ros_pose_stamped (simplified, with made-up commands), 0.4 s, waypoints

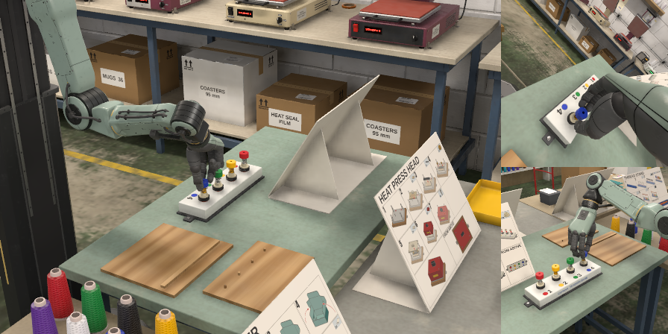R 468 125 98, 1 0 -100, -31 95 0, 31, tips 19 31 149, 30 81 150, 8 81 150, -14 48 80. Base. Camera 1587 -1248 988, -52 74 -43, 82 57 -2
pose: {position: {x: 0.4680, y: 0.1251, z: 0.0984}, orientation: {x: -0.159, y: 0.987, z: 0.001, w: 0.006}}
gripper: {position: 0.0312}
thumb: {thumb_x: 0.0191, thumb_y: 0.0308, thumb_z: 0.1487}
index: {index_x: 0.0304, index_y: 0.0809, index_z: 0.1501}
middle: {middle_x: 0.0084, middle_y: 0.0813, middle_z: 0.1502}
ring: {ring_x: -0.0137, ring_y: 0.0483, ring_z: 0.0798}
base: {forward: 0.0000, left: 0.0000, turn_left: 0.000}

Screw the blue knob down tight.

pose: {position: {x: 0.4667, y: 0.1249, z: 0.0980}, orientation: {x: -0.173, y: 0.985, z: 0.000, w: 0.000}}
gripper: {position: 0.0303}
thumb: {thumb_x: 0.0192, thumb_y: 0.0312, thumb_z: 0.1487}
index: {index_x: 0.0304, index_y: 0.0799, index_z: 0.1502}
middle: {middle_x: 0.0084, middle_y: 0.0798, middle_z: 0.1502}
ring: {ring_x: -0.0137, ring_y: 0.0482, ring_z: 0.0792}
base: {forward: 0.0001, left: -0.0001, turn_left: 0.000}
